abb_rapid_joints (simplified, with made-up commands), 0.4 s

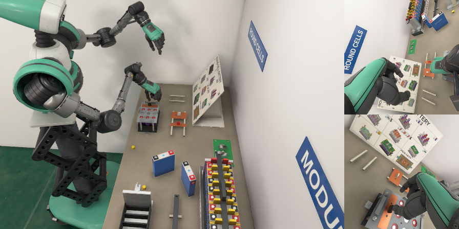R joints 41 -1 -62 90 -3 -100 74, 456 88 925, 1 0 -100, 96 -27 1, 22, tips 15 21 125, 15 73 126, 7 43 73, -10 41 64, -22 40 58. L joints 62 43 -31 111 72 -93 -16, 487 155 1190, 22 13 -97, -49 87 0, 24, tips 15 -20 125, 15 -74 126, 7 -44 74, -10 -40 66, -21 -39 59. Torso joints 337. Base. Camera 322 -1040 1785, 16 74 -65, 98 -20 1
T_ROB_R: MoveAbsJ [40.9,-1.4,-61.8,89.8,-3.1,-100.4,74.3], v10, fine, tool0;
T_ROB_R: g_MoveTo 21.6;
T_ROB_R: Set_thumb [15.0,21.0,124.5];
T_ROB_R: Set_index [14.9,72.5,125.8];
T_ROB_R: Set_middle [6.5,42.8,72.6];
T_ROB_R: Set_ring [-10.2,41.2,63.6];
T_ROB_R: Set_little [-21.9,39.9,57.6];
T_ROB_L: MoveAbsJ [62.5,42.6,-31.1,110.8,72.0,-92.5,-15.7], v10, fine, tool0;
T_ROB_L: g_MoveTo 24.3;
T_ROB_L: Set_thumb [15.0,-19.5,124.6];
T_ROB_L: Set_index [15.1,-73.8,125.9];
T_ROB_L: Set_middle [6.6,-43.9,73.9];
T_ROB_L: Set_ring [-10.2,-40.0,65.7];
T_ROB_L: Set_little [-21.2,-39.3,59.4];
Set_torso [337.1];
Set_base [0.0,0.0,0.0];

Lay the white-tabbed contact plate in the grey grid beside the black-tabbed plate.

T_ROB_R: MoveAbsJ [50.0,-1.6,-61.7,70.4,4.6,-85.4,72.3], v300, fine, tool0;
T_ROB_R: g_MoveTo 22.1;
T_ROB_R: Set_thumb [15.1,20.9,124.6];
T_ROB_R: Set_index [14.8,72.3,125.7];
T_ROB_R: Set_middle [6.5,43.7,73.7];
T_ROB_R: Set_ring [-10.2,40.0,65.6];
T_ROB_R: Set_little [-21.6,39.7,58.5];
T_ROB_L: g_MoveTo 24.1;
T_ROB_L: Set_thumb [14.8,-19.7,124.6];
T_ROB_L: Set_index [15.0,-73.6,125.9];
T_ROB_L: Set_middle [6.6,-43.3,73.4];
T_ROB_L: Set_ring [-10.3,-40.7,65.4];
T_ROB_L: Set_little [-20.7,-39.5,59.1];
Set_base [0.1,0.1,0.0];
